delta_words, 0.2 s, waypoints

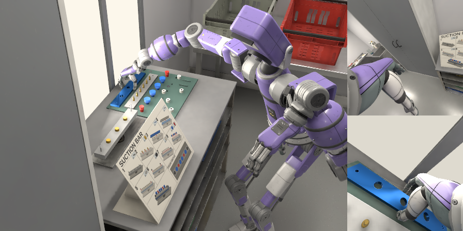R -249 1231 1817, 0 100 0, -94 0 34, 50, tips 15 12 124, 23 80 125, 6 76 125, -10 41 65. L 263 812 832, 0 100 0, 87 0 49, 96, tips 15 12 123, 21 -106 124, 4 -106 125, -13 -107 122. Base. Camera 2033, 0 62 79, 100 0 0

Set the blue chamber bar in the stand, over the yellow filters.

R down 1 tipaway 0 close 18t502530494i499488499m500487496r500500497 L up 1 away 1 tipaway 0 B500500500
